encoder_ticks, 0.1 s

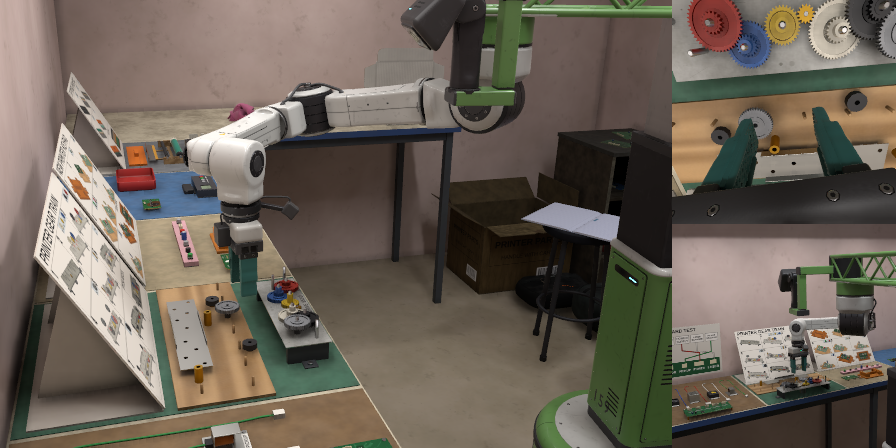R joints 43 81 -96 98 -99 86 -138, 783 68 92, -1 0 -100, -25 97 0, 54. Torso joints 457. Base. Camera 806 1258 626, -15 -93 -34, -99 15 2
2532,2973,961,3165,919,3027,478,54,457,0,0,2048

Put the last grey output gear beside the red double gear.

2552,2966,953,3107,914,3009,437,54,457,0,0,2048
